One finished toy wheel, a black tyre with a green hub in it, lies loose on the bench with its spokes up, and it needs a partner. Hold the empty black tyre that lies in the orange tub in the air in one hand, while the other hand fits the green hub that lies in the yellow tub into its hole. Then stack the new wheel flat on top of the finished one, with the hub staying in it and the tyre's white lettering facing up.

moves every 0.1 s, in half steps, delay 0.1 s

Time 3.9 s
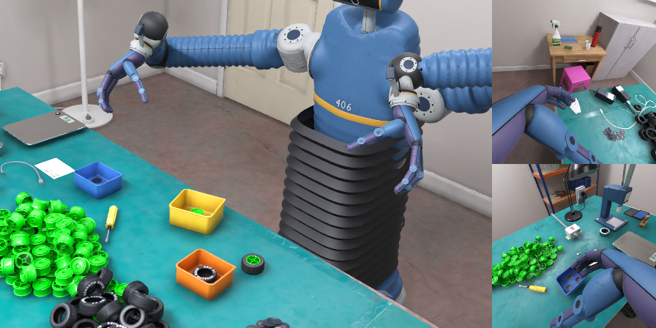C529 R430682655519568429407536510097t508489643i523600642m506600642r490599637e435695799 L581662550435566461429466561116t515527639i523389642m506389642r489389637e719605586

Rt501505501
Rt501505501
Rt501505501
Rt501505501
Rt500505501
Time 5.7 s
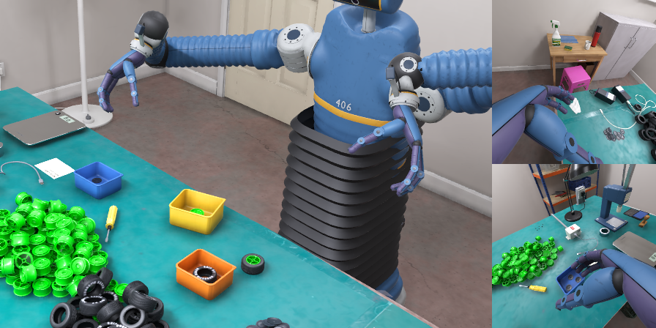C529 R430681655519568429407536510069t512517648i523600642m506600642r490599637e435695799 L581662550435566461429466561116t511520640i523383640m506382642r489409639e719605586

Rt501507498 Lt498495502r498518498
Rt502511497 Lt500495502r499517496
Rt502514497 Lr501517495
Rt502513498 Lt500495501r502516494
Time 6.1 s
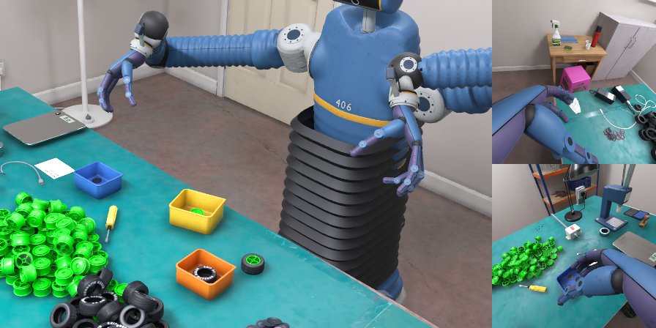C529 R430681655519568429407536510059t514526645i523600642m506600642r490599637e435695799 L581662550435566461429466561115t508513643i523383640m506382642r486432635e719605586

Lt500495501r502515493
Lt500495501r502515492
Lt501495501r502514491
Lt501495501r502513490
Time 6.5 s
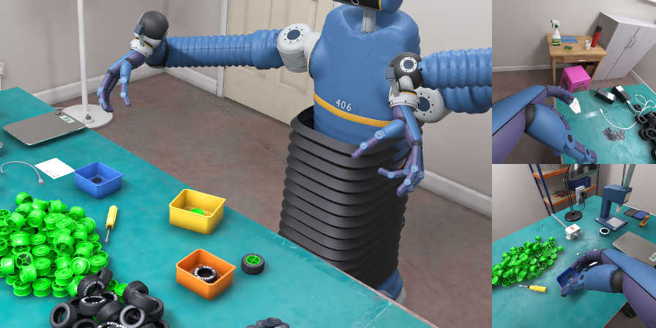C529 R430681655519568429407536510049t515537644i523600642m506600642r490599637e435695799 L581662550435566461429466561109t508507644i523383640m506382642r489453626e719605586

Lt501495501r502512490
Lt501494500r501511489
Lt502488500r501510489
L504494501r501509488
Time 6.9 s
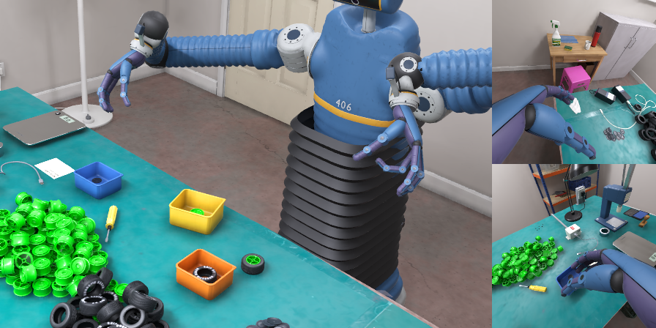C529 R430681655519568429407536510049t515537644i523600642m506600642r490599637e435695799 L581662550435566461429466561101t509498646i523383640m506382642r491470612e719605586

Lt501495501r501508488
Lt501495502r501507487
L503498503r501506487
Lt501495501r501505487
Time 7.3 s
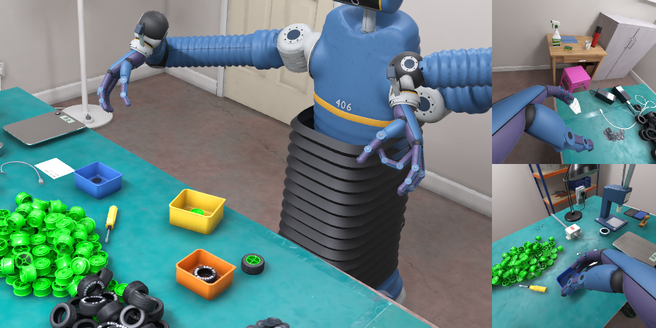C529 R430681655519568429407536510049t515537644i523600642m506600642r490599637e435695799 L581662550435566461429466561092t511490647i523383640m506382642r492480595e719605586

Lt501495500r501504487
R506498500501498501500 L497500500497504497500t501495500r500503488
R513502496501496504500 L489506500494512494500t501495500r500500491
R518506490504494507500 L479512499490520490500t500495500r500498493
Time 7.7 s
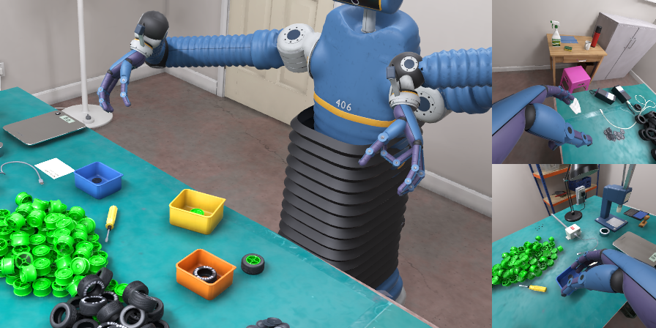C529 R430681655519569430407535509049t515537644i523600642m506600642r490599637e435695799 L581662551435566462430468563086t512483647i523383640m506382642r493485578e718605585

R526508486506492509500 L473516498489526486500t500495500r500497495
R527508485507490510500 L467518498487530484500t501495500r500497495
R530510485507490510500 L467520498487532484500t501495500r499497496
R530510485507490510500 L469520500486532486500t501495500r499497496
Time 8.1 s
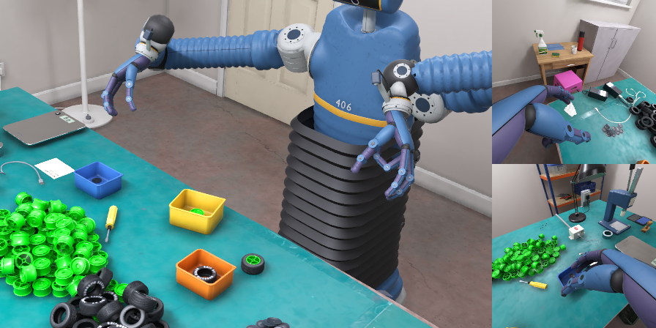C529 R435684652519573434404529505049t515537644i523600642m506600642r490599637e434696794 L574667550436570469441481578079t513477647i523383640m506382642r493481570e713602584

R530510485506490511500 L469518500484532484500t501495500r499496496
R530510485506490511500 L467518498484530484500t501495500r500496496
R530510485507490510500 L466518500487530484500t501495499r500496497
R527510485506490509500 L466518500487532484500t501495499r500496497
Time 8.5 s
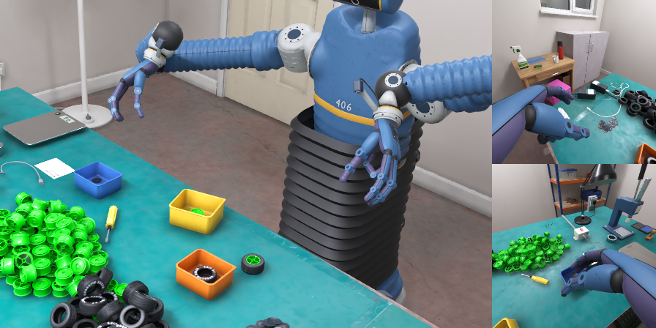C529 R441687649517577439402521499049t515537644i523600642m506600642r490599637e433698789 L567672550438575476459495591073t514471647i523383640m506382642r492476565e708599582

R527510485506490509500 L467518498486532486500t501495499r499496497
R530510485507490510500 L467518498486532486500t501495500
R530510485507490510500 L466518500487530484500t501495500
R530510485507490510500 L466518500487530484500t501495500
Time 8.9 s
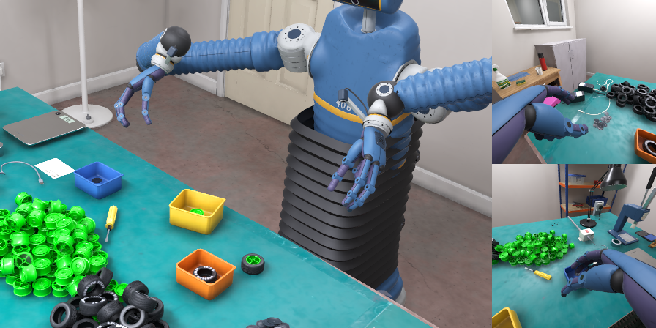C529 R447690646516581444401515493049t515537644i523600642m506600642r490599637e432699783 L560677550443580482481508598066t515464647i523383640m506382642r491472562e701596580

R528510486507490510500 L466520500486532486500t501495499
R528510486506490511500 L466518500486532486500t501495499
R530510485504490510500 L466518500486530486500t501495499
R530510485506490509500 L465518501484530484500t501495499
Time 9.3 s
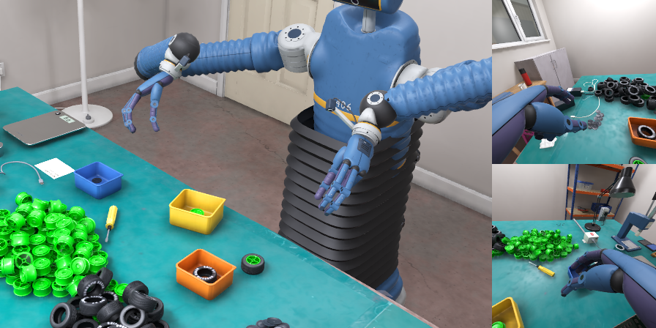C529 R452693643514585449401507486049t515537644i523600642m506600642r490599637e431700778 L553681550449585487505519598060t516458646i523383640m506382642r491472562e694594578

R528510486507490510500 L465520501487532484500t501495499
R528510486507490510500 L466518500487532484500t501495498
R530512485507490510500 L466518500487530484500t500501498
R530510485507490510500 L466518503486530486500t499505499e458504483
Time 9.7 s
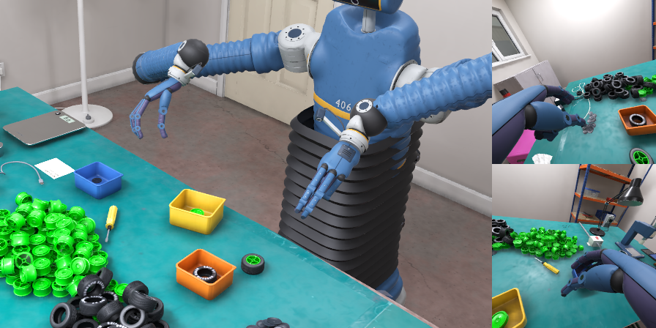C529 R458696640511588454402502479049t515537644i523600642m506600642r490599637e430701771 L545687549457590489529526592055t517452644i523383640m506382642r491472562e685590577

R530510485507490510500 L465520501486532486500t498511500e466522472
R530510485506490509500 L466520500487532484500t498510500e465520473
R530510485504490510500 L466518500487530484500e460512477
R530510485506490511500 L465518501486530486500e460516477
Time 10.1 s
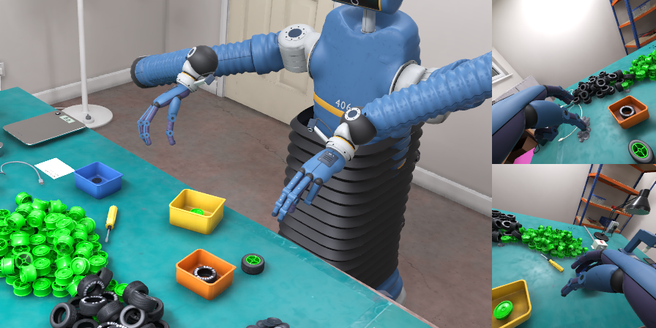C529 R464699636508591459404496472049t515537644i523600642m506600642r490599637e430701765 L538692549466593488553529580066t515464644i523383640m506382642r491472562e678592573

R528512486507490510500 L465518501486532486500e463522474
R530510485507490510500 L466520500487532484500e463524474
R530510485507490510500 L466518503487530484500e459522476
R528512486507490510500 L466520503486530486500e456520479
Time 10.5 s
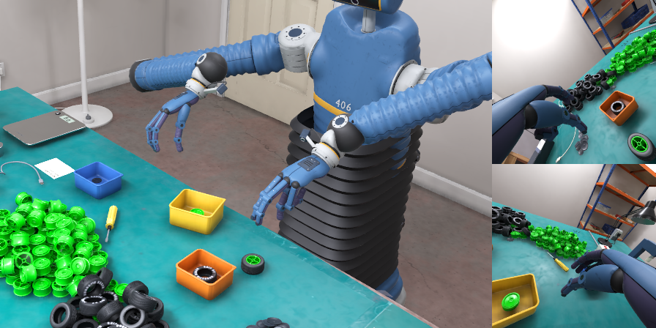C529 R470702633504593464407490465049t515537644i523600642m506600642r490599637e430702758 L531697549475596486572528563068t515465644i523383640m506382642r491472562e671596568

R528510486506488509500 L463518503486532486500e453516481
R528510486506490509500 L465520501487532484500e452514483
R530510485507490510500e500494469 L463518503487530484500e449510486
R530512485507490510500e494474472 L466518503486530486500e446506489
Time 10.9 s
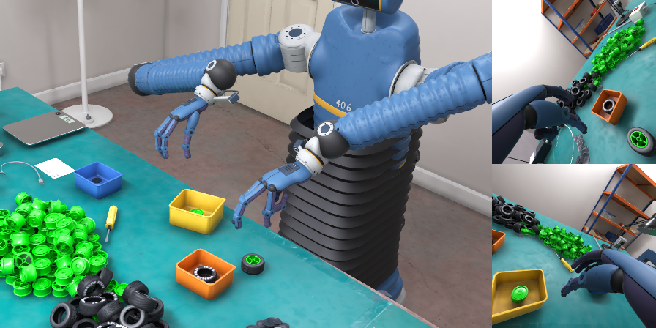C529 R475706630500595469411486457049t515537644i523600642m506600642r490599637e430702751 L523701549482597482588524542068t515465644i523383640m506382642r491472562e662597566

R528512486507490510500e494472475 L466520503486532486500e445504493
R530510487504490510500 L465520504487532484500e439502496
R530510485504490510500e499488467 L465520504486530483500e435500497
R528510486506490509500e497476469 L466518503486528486500e438498500
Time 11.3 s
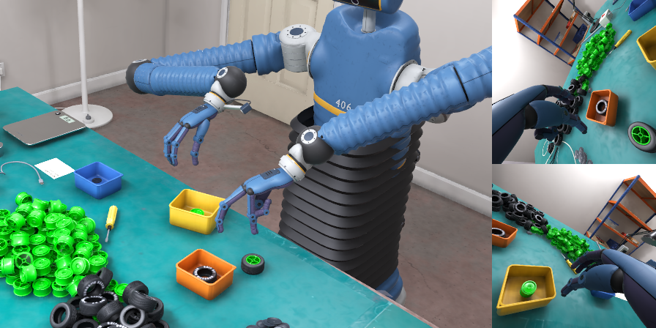C529 R481709627495596473416481450049t515537644i523600642m506600642r490599637e429697745 L516706548489596475597516519068t515465644i523383640m506382642r491472562e650597565

R524508487506492509500e497472475 L472516503489526489500e446502500
R521506490504492507500e500482477 L477512503490522490500e453504498
R518504493504494504500 L482510504492518491500e458502500
R513502496503496503500 L489508503496512493500e466504500
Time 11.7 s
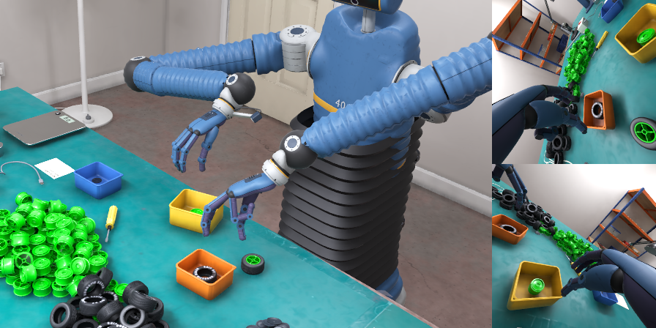C529 R485711624490597476420478444049t515537644i523600642m506600642r490599637e429692740 L510710548493595469600508500068t515465644i523383640m506382642r491472562e642596566

Le480502500
R501498501
L501494501499500501500
hold
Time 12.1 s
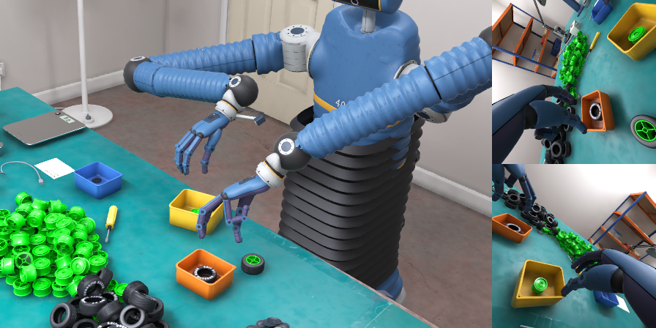C529 R486712624490597477421478443049t515537644i523600642m506600642r490599637e429692739 L509711548494595468600505496068t515465644i523383640m506382642r491472562e640596566

hold
R503504489507500496500e499484484 L492508497503500497500e479514493
R504514476514500494500e499468467 L482520493506500494500e468530484
R507524462521500490500e504476451 L473534487506500492500e460548474
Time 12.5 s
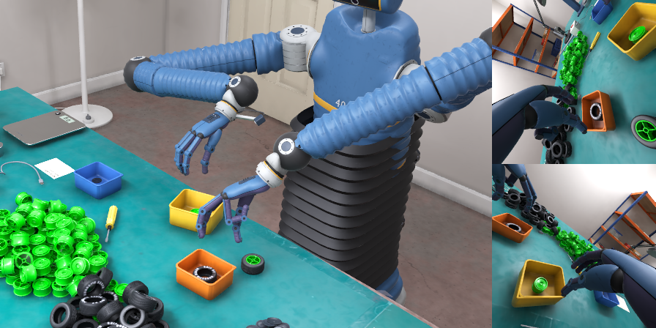C529 R487713623491598480420481443049t515537644i523600642m506600642r490599637e429689736 L508712548495595469600504496068t515465644i523383640m506382642r491472562e638599564

R509530455524500487500 L470540487506500492500e462564467
R509538458524500487500 L473546490507500493500e472580460
R507546465521500487500 L480550494506500494500e485592456
R506548477513500493500 L490548496e492586460
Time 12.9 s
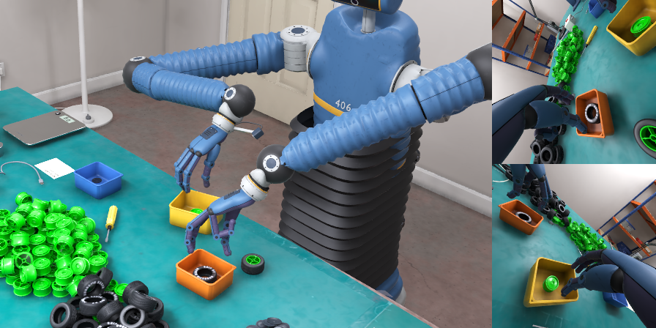C529 R489721615500600497419498441049t515537644i523600642m506600642r490599637e432690725 L502722545501597474600498496068t515465644i523383640m506382642r491472562e633613557

R504548490506500497500 L497544500e489562475
R500544500 L500536503e484536487
R500540503 L500534503e483528491
R500532503 L499528501e480522494
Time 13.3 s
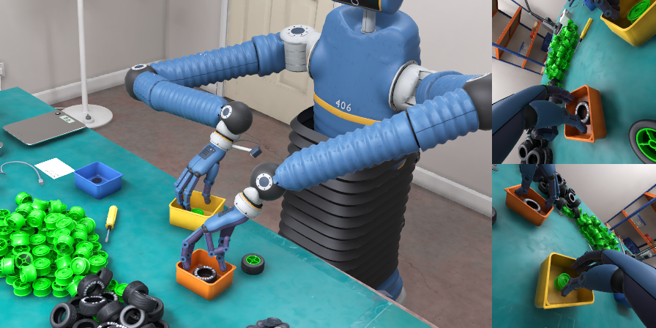C529 R489731612502600502419503441049t515537644i523600642m506600642r490599637e433694724 L502732545501597474600498496068t515465644i523383640m506382642r491472562e632621554

R500526503 L500528503e483522494
R500514503 L500514503e489520494
L503502503e492512497
R501496501 L503496503
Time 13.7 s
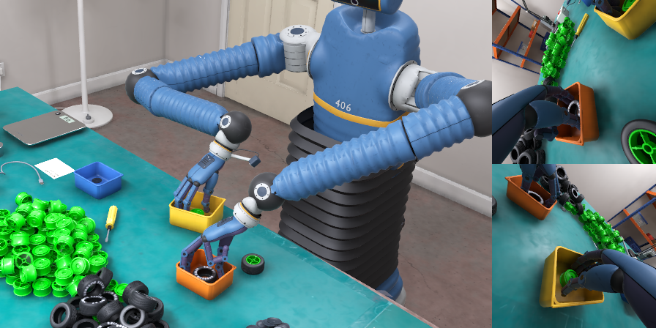C529 R489736613502600502419503441049t515537644i523600642m506600642r490599637e433697725 L501737545501597474600498496068t515465644i523383640m506382642r491472562e631624553

hold
hold
hold
Lt502486499i500509502m500510500
Lt506463493i500517504m500519502
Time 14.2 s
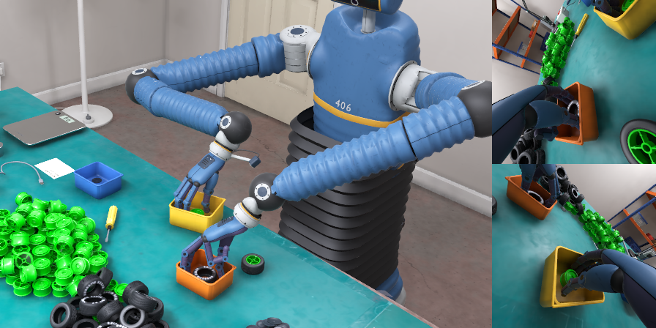C529 R489736612502600501419503441049t515537644i523600642m506600642r490599637e433697724 L501737545501597474600498496067t515465644i523384640m506383642r491472562e631624553

Lt506464492i500515503m500519502
Lt507459486i500519503m500519501
Lt506459483i501520503
Lt505459483m501519501
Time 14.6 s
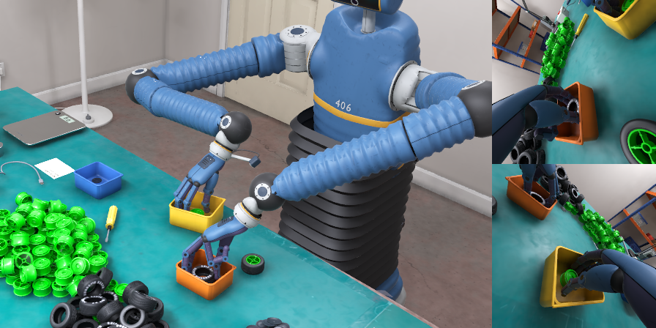C529 R489736612502600501419503441049t515537644i523600642m506600642r490599637e433697724 L501737545501597474600498496049t519452644i524387641m506388643r491472562e631624553

Lt504458483i500520503
Lt503460485i499522504m500521501
Lm500522501
hold
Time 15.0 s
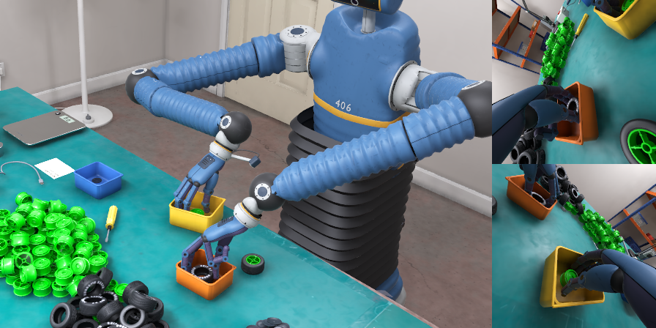C529 R489736612502600501419503441049t515537644i523600642m506600642r490599637e433697724 L501737545501597474600498496049t517449643i525385641m506386642r491472562e631624553

hold
Rt503520498i500489500m500489500
hold
hold
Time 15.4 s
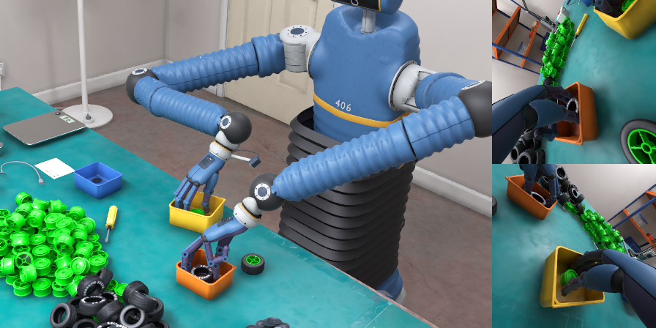C529 R489736612502600501419503441034t517546644i523595642m506595642r490599637e433697724 L501737545501597474600498496049t516449643i525386641m506386642r491472562e631624553

Rt503519495i500490500m500491500
Rt504523493i499485499m500487499
Rt503521493i499482499m500483498
Rt502521493m500482497
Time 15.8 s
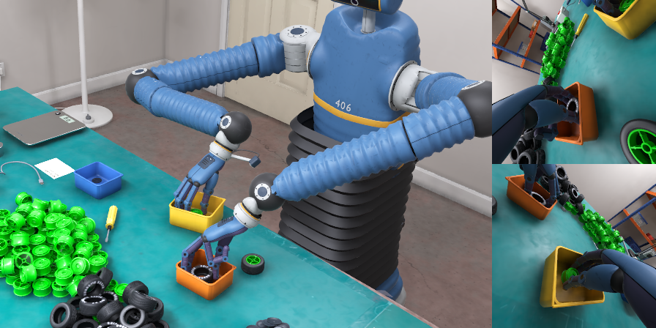C529 R489736612502600501419503441030t518548644i524593642m506593643r490599637e433697724 L501737545501597474600498496049t516449643i525386641m506386642r491472562e631624553

Rt501523493i498482499m501482497
Rt500526493i498482499m501483497
hold
hold
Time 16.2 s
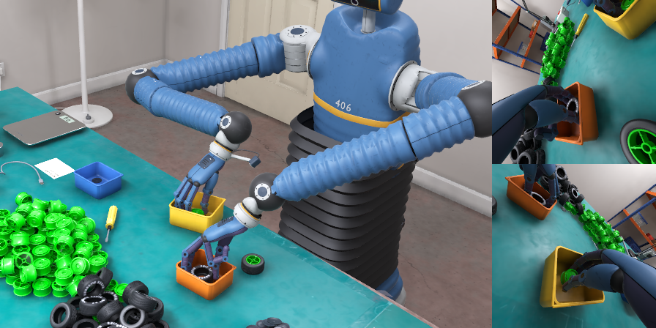C529 R489736612502600501419503441030t516544643i523590642m506589642r490599637e433697724 L501737545501597474600498496049t516449643i525386641m506386642r491472562e631624553

R500486503 L501468501
R500474503 L501438501
R501460501 L500406503503498500500e517464511
R501454501 L503398506507496501500e525472509
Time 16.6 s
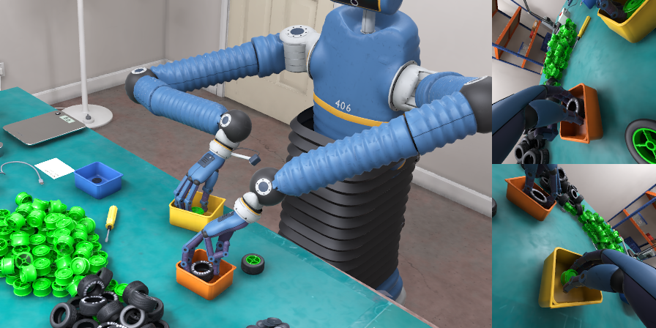C529 R489733612502600501419503441030t515544643i523589642m506589642r490599637e433694724 L502729545501597474600498496049t516449643i525386641m506386642r491472562e634618555

R501450501 L504406507516490507500e535488502
R501452501 L506428511525486511500
R500450500 L507448510532482513500
R500450500 L508460511534482514500
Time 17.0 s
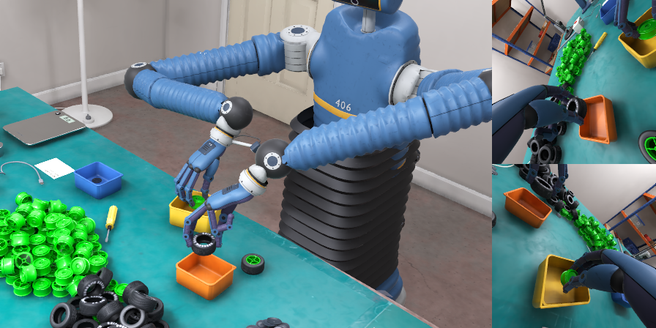C529 R489723612502600501419503441030t515544643i523589642m506589642r490599637e432689723 L502712547497599488600504504049t516449643i525386641m506386642r491472562e644617555

R499450499500498500500e494460497 L508464514531482514500
R499450499499496499500e493442501 L508466514531482514500
R496450499499496499500e493450504 L507466516532482513500
R494452497499496499500 L508470514532482513500
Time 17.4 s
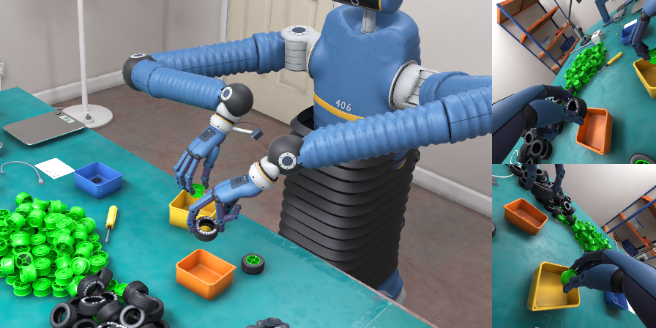C529 R489714612503600501420503439030t515544643i523589642m506589642r490599637e431679722 L503705551487599510598511519049t516449643i525386641m506386642r491472562e652621553

R492454494499494499500 L507468513531482514500
R490452493497494497500 L508466514532482516500
R490452493497494497500 L510468516534482514500
R493454493497492497500 L508468517532482513500
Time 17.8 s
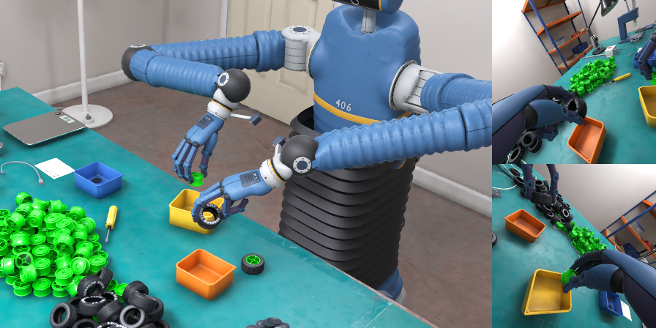C529 R487704610504600500423503436030t515544643i523589642m506589642r490599637e431675723 L504699554474592530593515535049t516449643i525386641m506386642r491472562e660625552

R492452491496492499500 L507468516531482514500
R489452491497492497500 L508470517531482514500
R489454491497492497500 L510470516532482513500
R490454490497492497500 L508470517532482513500
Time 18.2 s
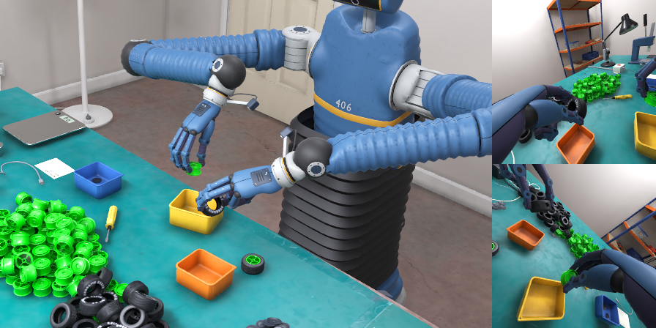C529 R485695607506600499427503432030t515544643i523589642m506589642r490599637e430671723 L505692558460580545585514550049t516449643i525386641m506386642r491472562e667628552

R490454490496492499500 L508470517531482514500
R489454491496492499500 L510470518531482514500
R490454493496492496500 L508470520531482514500
R489454491496492496500 L508472520531482514500
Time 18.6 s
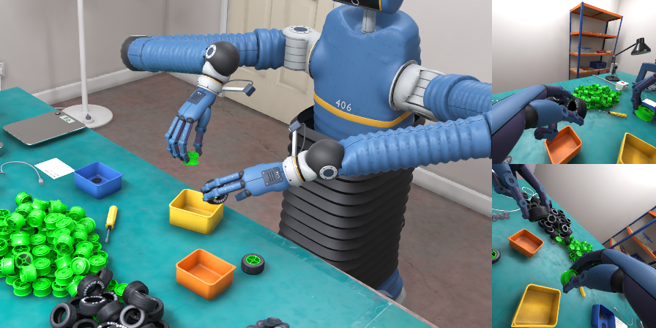C529 R483686605507600497431503427030t515544643i523589642m506589642r490599637e430668724 L506686561446563556577509564049t516449643i525386641m506386642r491472562e673626554

R489454491497492497500 L507472518532482513500
R490452490496492499500 L508472520532482513500
R490452490496490499500 L507472521531482514500
R492454491497490497500 L508472523531484514500
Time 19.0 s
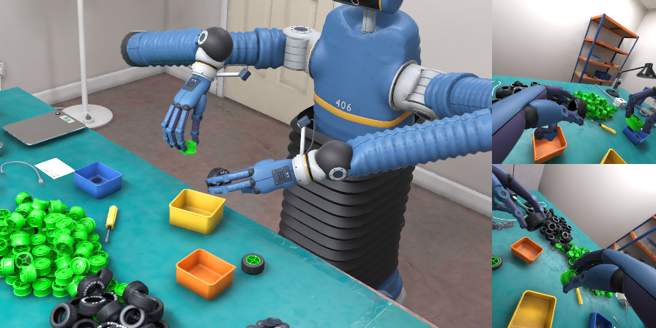C529 R481677602510599495436502423030t515544643i523589642m506589642r490599637e430664723 L507679565433543560567500574049t516449643i526386641m506386642r491472562e675618557

R489454491497492497500 L506474523531486514500
R490454490497492497500 L504476518531486517500
R492454489496492499500 L501476521531486520500
R492454489494492497500 L500478520531488523500
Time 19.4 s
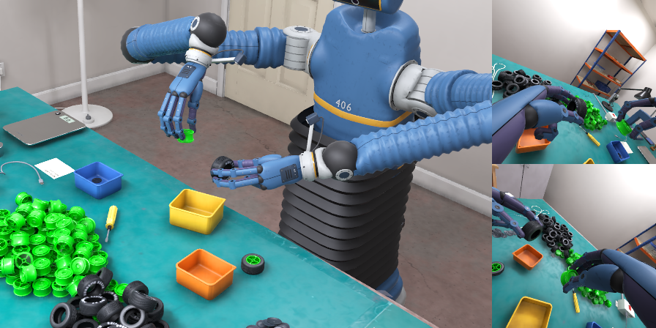C529 R479668599512599494441502419030t515544643i523589642m506589642r490599637e431661722 L508673568422521560559490580049t516449643i526386641m506386642r491472562e676617558

R493454490496492496500 L499480521530492524500
R492454489497490497500 L497482517528494526500
R496454487497490497500 L494482517525496528500
R496452487494490497500 L493484516525496531500
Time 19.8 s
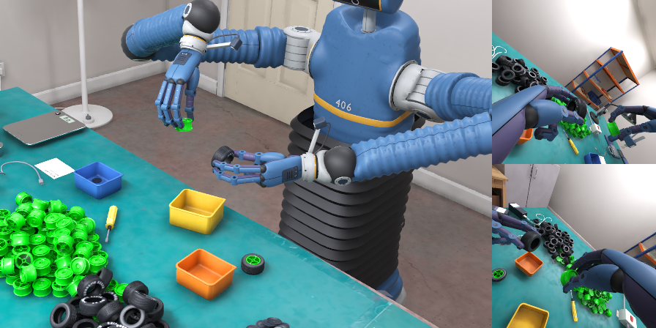C529 R478659596515599492447501415030t515544643i523589642m506589642r490599637e432658720 L507669572418494556556484581049t516449643i526386641m506386642r491472562e677628554

R499454487494490497500 L490486516524498533500e466552477
R500456486496490496500 L489488514523500534500e449522483
R503458483496488496500 L486488517523500534500e434502487
R506458480494488497500 L486488517521500533500e425496490
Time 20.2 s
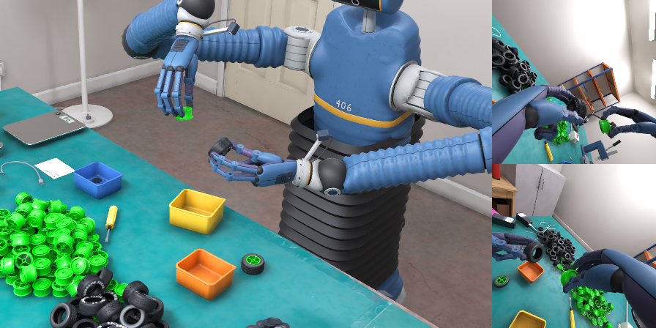C529 R478650592518598491453500412030t515544643i523589642m506589642r490599637e433656717 L505665574422466552559484579049t515449643i526386641m506386642r491472562e669633551

R513464479496488496500 L486490517521500533500e428514487
R520466477496488496500 L486488514523500534500e425520487
R526472475494488497500 L486490514523500534500e421520488
R528476475494488497500 L486486517521500533500e418526491
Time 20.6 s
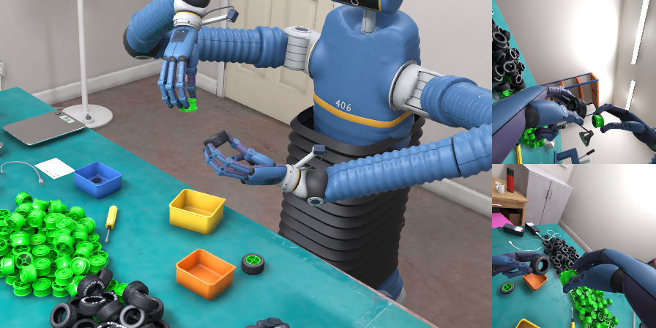C529 R481643587521597490462499408030t515544643i523589642m506589642r490599637e435654711 L502662576433441545563487577049t515449643i526386641m506386642r491472562e654635549

R527482479496490496500 L487488516518500530500
R524486482496490496500 L489490514517500526500
R517488486497492497500 L490492510514500520500
R513488490 L493492510510500516500
